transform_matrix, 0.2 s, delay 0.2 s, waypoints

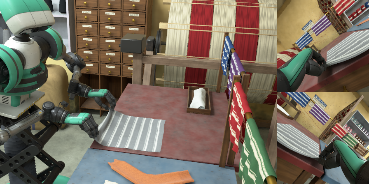R 431 -127 844, 61 0 -79, 79 0 61, 0, tips 16 36 124, 21 50 125, 4 49 125, -13 47 122, -28 48 110. L 431 126 843, 60 1 -80, -80 0 -60, 0, tips 15 -42 123, 21 -56 125, 4 -55 124, -13 -51 122, -28 -53 109. Base. Camera 796 -1200 1513, -15 91 -39, 98 18 3
right matrix: 0.006 0.793 0.610 0.431 1.000 -0.004 -0.005 -0.127 -0.001 0.610 -0.793 0.844; gripper: 0.000; thumb: 0.016 0.036 0.124; index: 0.021 0.050 0.125; middle: 0.004 0.049 0.125; ring: -0.013 0.047 0.122; little: -0.028 0.048 0.110
left matrix: 0.006 -0.803 0.595 0.431 -1.000 -0.003 0.006 0.126 -0.003 -0.595 -0.803 0.843; gripper: 0.000; thumb: 0.015 -0.042 0.123; index: 0.021 -0.056 0.125; middle: 0.004 -0.055 0.124; ring: -0.013 -0.051 0.122; little: -0.028 -0.053 0.109
base: 0.000 0.000 0.000

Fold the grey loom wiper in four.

right matrix: 0.006 0.789 0.614 0.431 1.000 -0.002 -0.008 -0.127 -0.005 0.614 -0.789 0.846; thumb: 0.016 0.048 0.121; index: 0.020 0.043 0.123; middle: 0.004 0.046 0.124
left matrix: 0.006 -0.798 0.602 0.432 -1.000 -0.003 0.006 0.125 -0.003 -0.602 -0.798 0.844; thumb: 0.016 -0.050 0.120; index: 0.020 -0.051 0.124; ring: -0.013 -0.052 0.122; little: -0.027 -0.054 0.109
